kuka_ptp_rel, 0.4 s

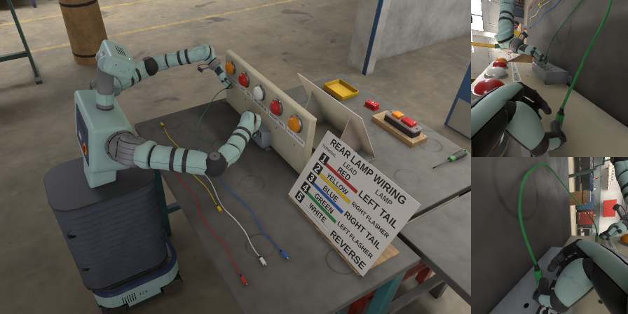R joints 80 59 -59 82 120 -57 -65, 660 -159 50, 57 6 -82, -15 99 -4, 7, tips 17 25 91, 15 53 91, 6 36 57. L joints 90 51 -52 64 128 -72 -65, 706 146 134, 57 -9 -82, 16 99 0, 8, tips 17 -25 90, 15 -53 92, 5 -37 56. Torso joints 168. Base. Camera -70 -1349 1089, 36 67 -65, 88 -48 -1

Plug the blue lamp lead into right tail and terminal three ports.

R: PTP_REL {A1 5.98, A2 15.38, A3 -4.35, A4 23.49, A5 -17.84, A6 5.48, A7 36.19}
R: GRIP(7.6)
R: SET_thumb({thumb_x -0.9, thumb_y -1.1, thumb_z 0.0})
R: SET_index({index_x 0.0, index_y 0.6, index_z 1.1})
R: SET_middle({middle_x -1.0, middle_y 1.0, middle_z 2.4})
L: PTP_REL {A1 1.89, A2 16.14, A3 -6.08, A4 26.80, A5 -14.56, A6 11.29, A7 29.54}
L: GRIP(7.8)
L: SET_thumb({thumb_x -1.2, thumb_y 1.2, thumb_z 0.1})
L: SET_index({index_x -0.4, index_y -1.6, index_z 0.3})
L: SET_middle({middle_x 0.0, middle_y -0.1, middle_z 3.0})
